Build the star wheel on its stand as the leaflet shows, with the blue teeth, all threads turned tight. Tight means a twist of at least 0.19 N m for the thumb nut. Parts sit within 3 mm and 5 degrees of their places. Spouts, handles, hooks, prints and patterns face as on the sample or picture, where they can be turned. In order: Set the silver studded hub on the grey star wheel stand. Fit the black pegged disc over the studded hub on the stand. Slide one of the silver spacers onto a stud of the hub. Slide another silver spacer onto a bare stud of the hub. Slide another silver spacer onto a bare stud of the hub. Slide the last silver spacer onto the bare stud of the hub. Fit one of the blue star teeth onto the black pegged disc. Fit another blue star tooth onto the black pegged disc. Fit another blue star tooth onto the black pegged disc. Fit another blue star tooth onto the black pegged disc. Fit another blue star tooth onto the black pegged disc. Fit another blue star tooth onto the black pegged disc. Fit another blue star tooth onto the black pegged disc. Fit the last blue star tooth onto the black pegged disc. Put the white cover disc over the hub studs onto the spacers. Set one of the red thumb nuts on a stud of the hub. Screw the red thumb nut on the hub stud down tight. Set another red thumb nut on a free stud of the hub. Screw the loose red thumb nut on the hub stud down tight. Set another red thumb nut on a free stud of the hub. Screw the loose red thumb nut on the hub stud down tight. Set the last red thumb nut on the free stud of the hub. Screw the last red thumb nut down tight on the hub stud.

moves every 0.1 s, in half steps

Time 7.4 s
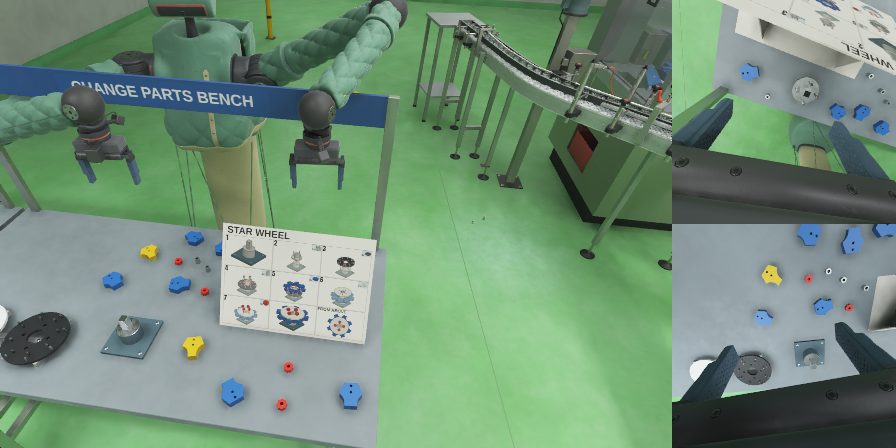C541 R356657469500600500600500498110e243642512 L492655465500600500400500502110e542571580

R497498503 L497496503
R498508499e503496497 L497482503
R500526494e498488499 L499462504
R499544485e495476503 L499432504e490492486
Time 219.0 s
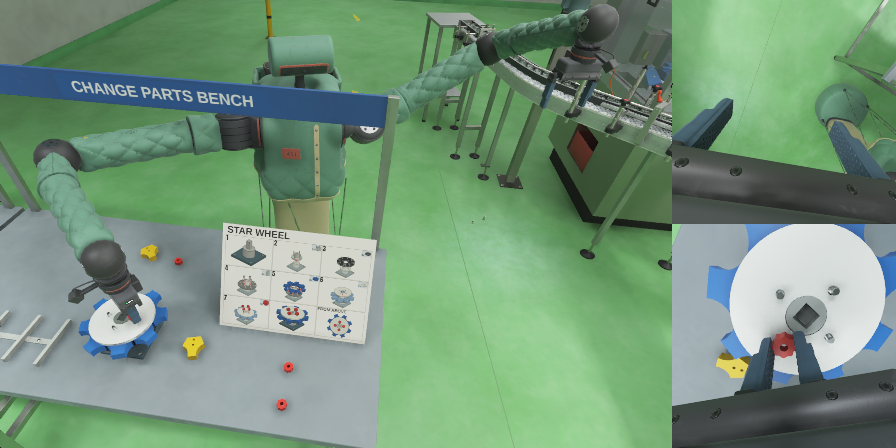C541 R375718403500600500436500577023e298660503 L668618519500600500401500486110e648613634

R499498502500616500500
R499496502500614500500e504496493
R499496502500614500500
R499496502500606500500
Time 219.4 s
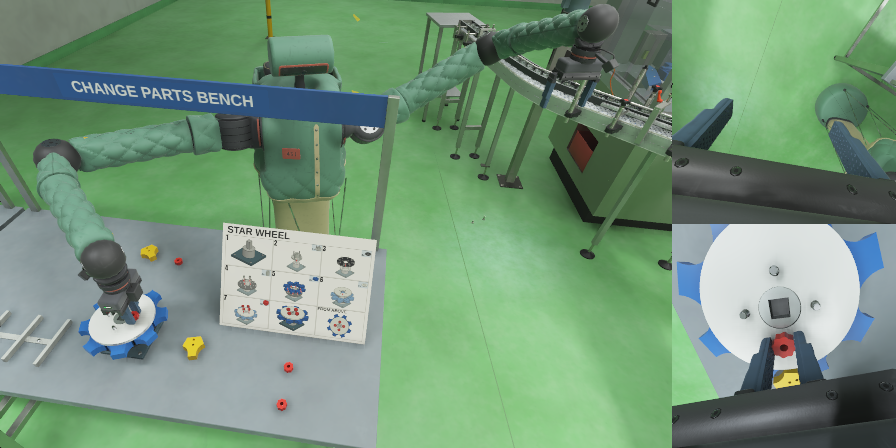C541 R375718403500600500504500600023e298660503 L668618519500600500401500486110e648612634

R499496502500568500500
R499496502500526500500
hold
hold
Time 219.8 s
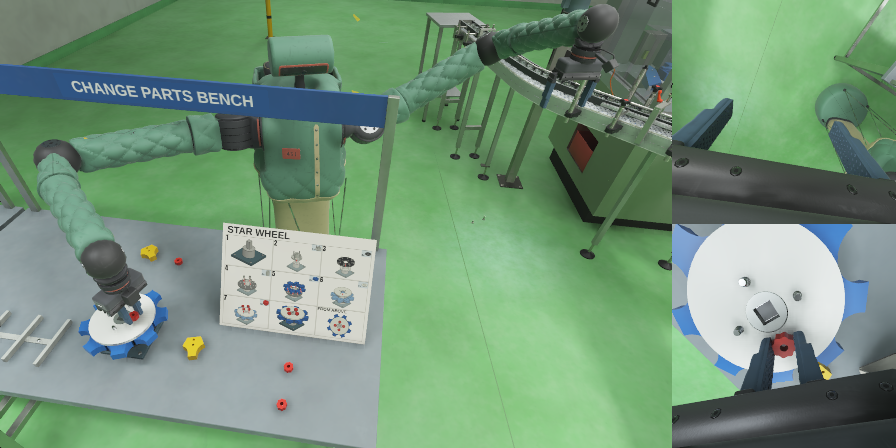C541 R375718402500600500543500590023e298661503 L668618519500600500401500486110e648613634

hold
hold
R499498502500494500510
R499498502500482500500
R499500502500448500500e504496493
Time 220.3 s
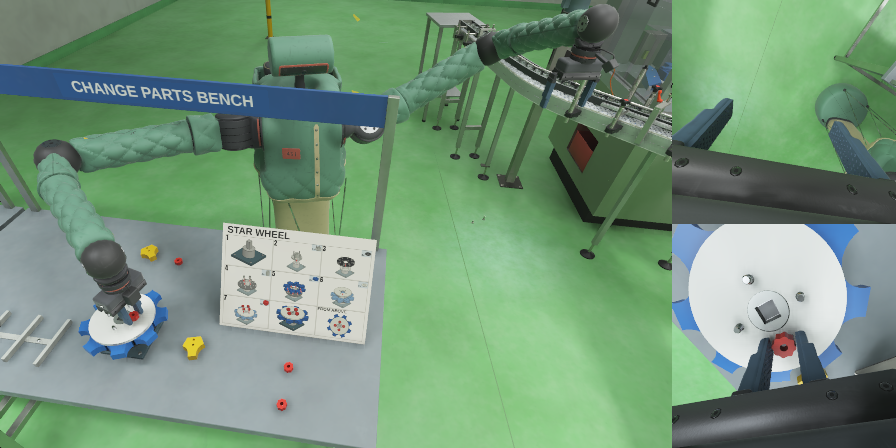C541 R375718402500600500534500594034e298661503 L668618519500600500401500486110e648613634

R499500502500414500500
R497498501500394500500
R497498501500392500500e504500493
R497498501500392500500
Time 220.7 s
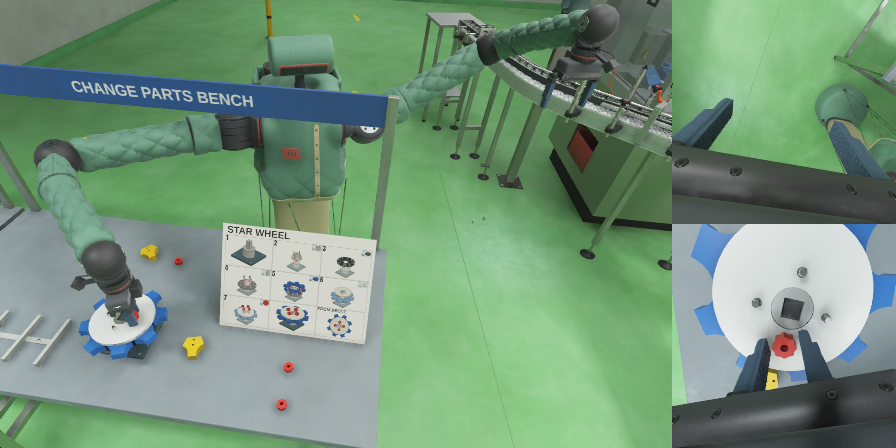C541 R375718402500600500460500592033e298661503 L668618519500600500401500486110e648613634

R499496502500392500500
R499498502500392500500e504498493
R497498501500392500500
R497498501500390500500
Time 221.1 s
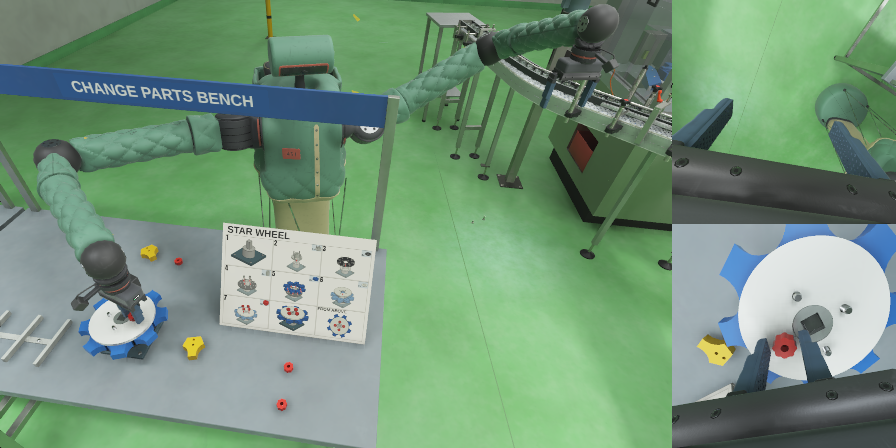C541 R375718402500600500407500536033e298660503 L668618519500600500401500487110e648613634

R499498504500392500500
R499498504500392500500e504500493
R499498502500390500500
R497498501498390499500
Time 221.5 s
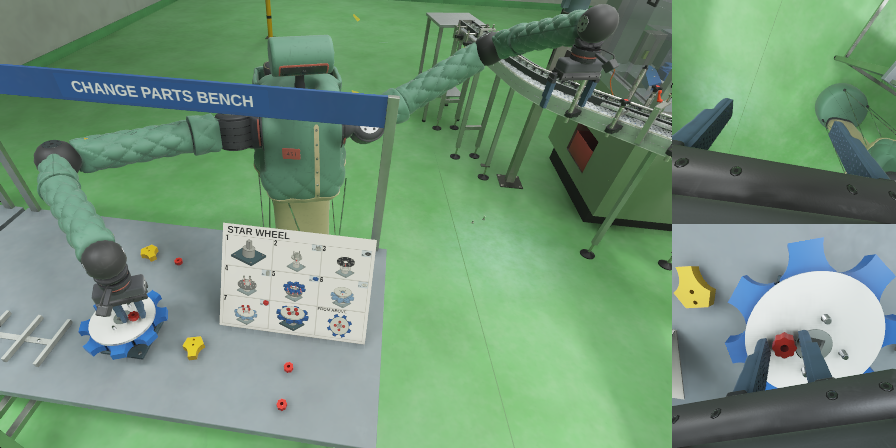C541 R375718402500600500409500458033e298661503 L668618519500600500401500486110e648613634

R497498501500392500500e504500493
R497498501500392500500
R499498502500392500500
R499498502500392500500e504500493
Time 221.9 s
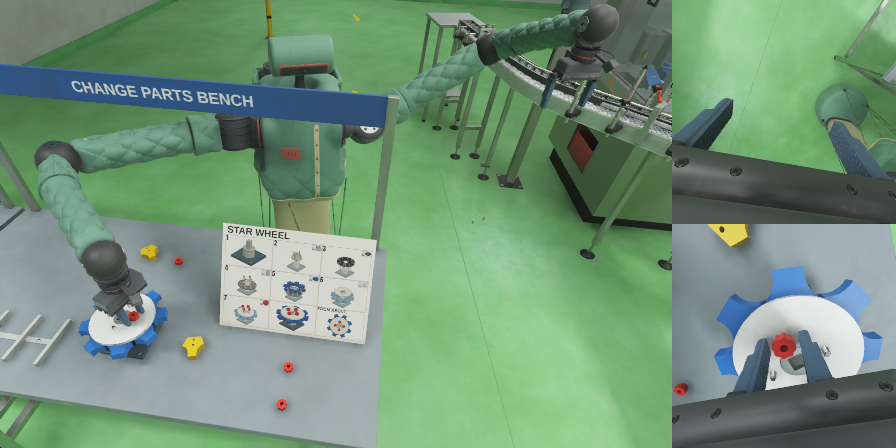C541 R375718402500600500466500406033e298662503 L668618519500600500401500486110e648613634

R499498502500394500500
R497496501500390500500
R497498501500390500500
R497498501500392500500e504498493
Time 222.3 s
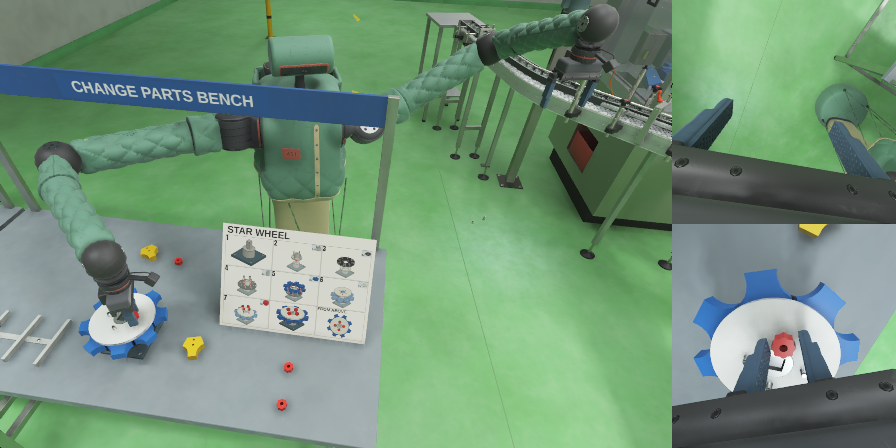C541 R375718402500600500544500410033e298662503 L668618519500600500401500486110e648613634

R499498502500390500500
R499496502500392500500
R499500504500394500500
R497498501500390500500e504500493
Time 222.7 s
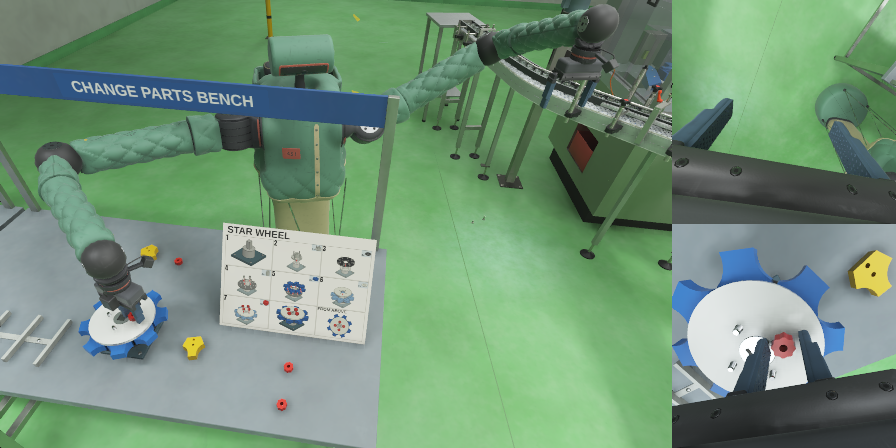C541 R375718403500600499595500468033e298663503 L668618519500600500401500487110e648612634

R497498501500392500500
R497498501500390500500
R499498504500398500500e504500493
R499498502500438500500
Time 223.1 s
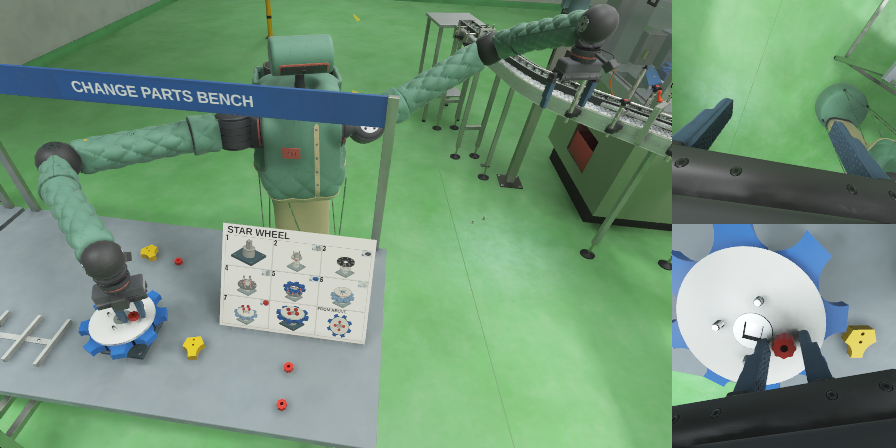C541 R375718403500600500593500536033e298663503 L668618519500600500401500486110e648612634

R499496502500478500500
hold
hold
R497498501500506500467
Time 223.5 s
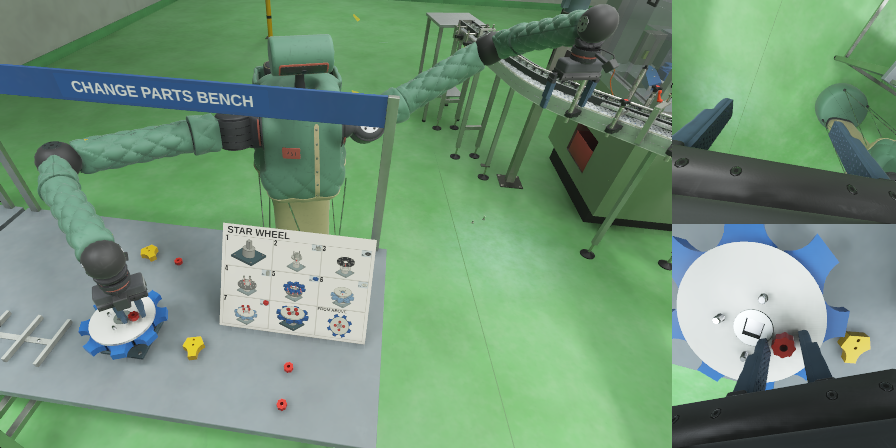C541 R375718403500600500590500544033e298662503 L668618519500600500401500486110e648612634

R497498501500518500500
R499498502500552500500
R499498502500586500500
R499498502500604500500e504498493
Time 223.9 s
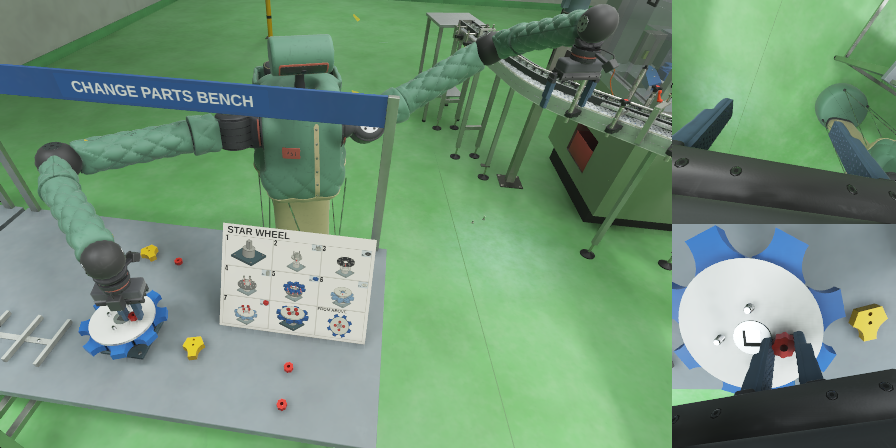C541 R375718402500600500600500501023e298663503 L668618519500600500401500487110e648612634

R499498502500610500500
R499498502500610500500e504492495
R499498502500608500500
R499498502500610500500
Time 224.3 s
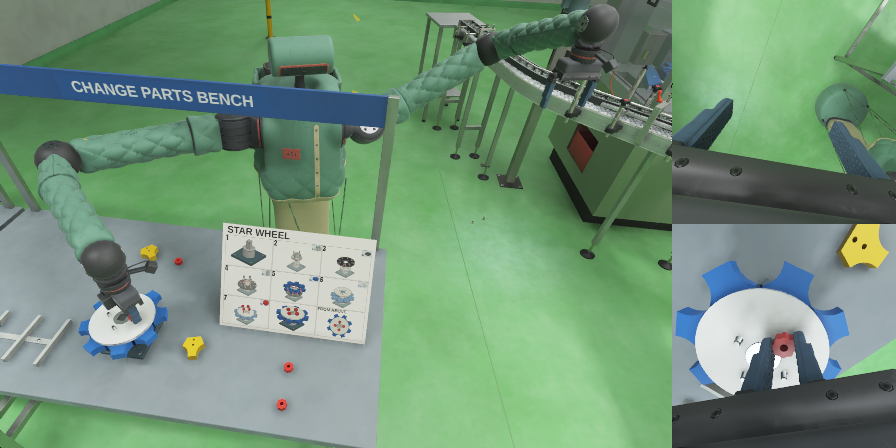C541 R375718402500600500570500428023e298662503 L668618519500600500401500487110e648613634

R499498502500606500500
R499498502500608500500e504496493
R499498502500610500500
R499498502500608500500
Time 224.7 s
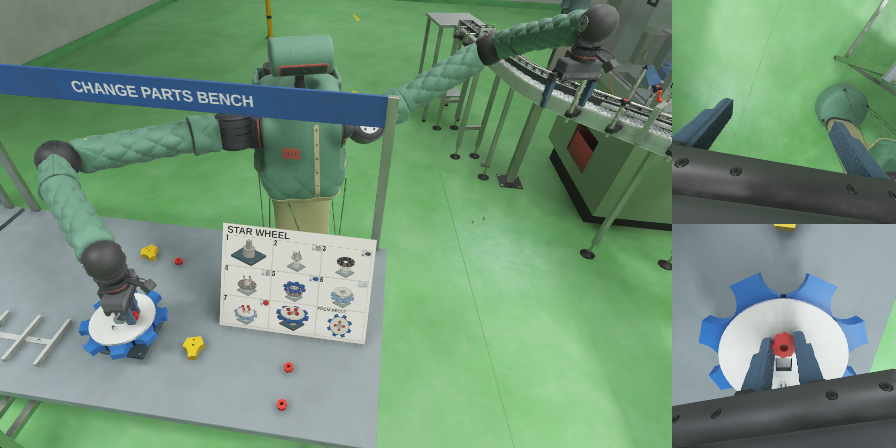C541 R375718402500600500498500400023e298662503 L668618519500600500401500486110e648613634

R499498502500610500500
R499498502500610500500e504496493
R499498502500610500500
R499498502500610500500
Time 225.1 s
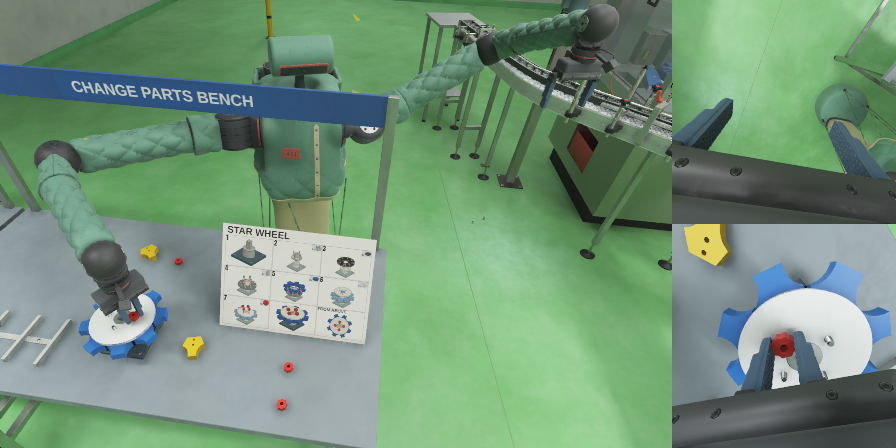C541 R375718403500600500427500432023e298661503 L668618519500600500401500486110e648613634

R499498502498610499500e504500493
R499498502498608499500
R499496502500608500500e504496493
R499496502501608498500
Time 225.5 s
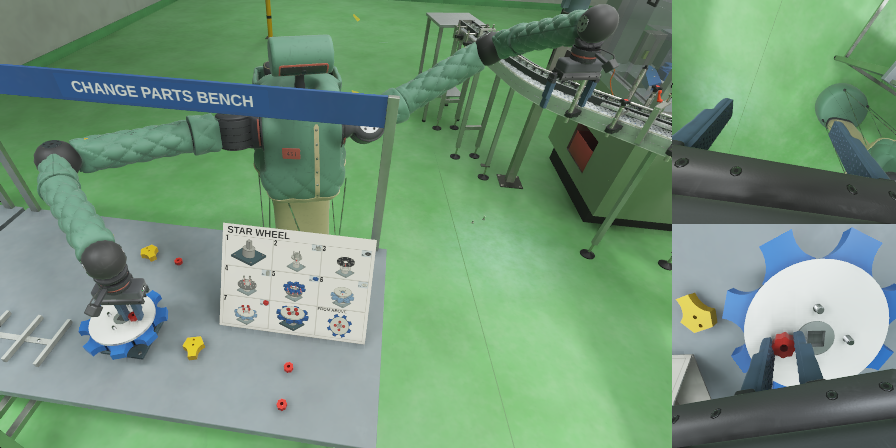C541 R375718403500600500400500504023e298661503 L668618519500600500401500486110e648613634

R499496502500608500500
R499496502500610500500e504496493
R499496502498606499500
R499496502498608499500
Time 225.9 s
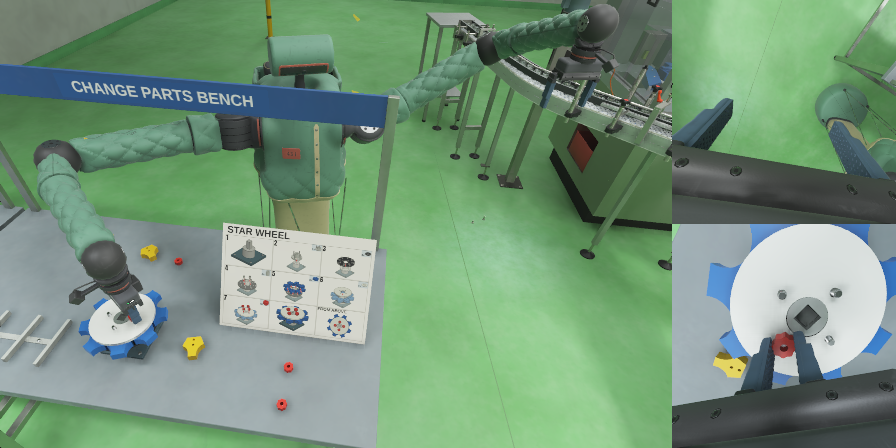C541 R375718403500600500432500574023e298661503 L668618519500600500401500486110e648612634

R499496502498610499500e504494495
R499496502500610500500
R499496502500608500500
R499496502498608499500
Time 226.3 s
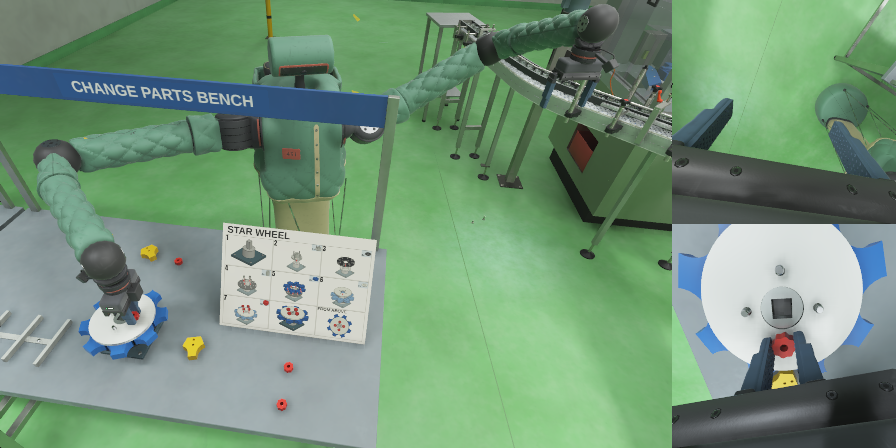C541 R375718403500600501506499600023e298661503 L668618519500600500401500487110e648613634

R499496502498600499500e504494495
R497496501500566500500
R497496501500524500500
hold
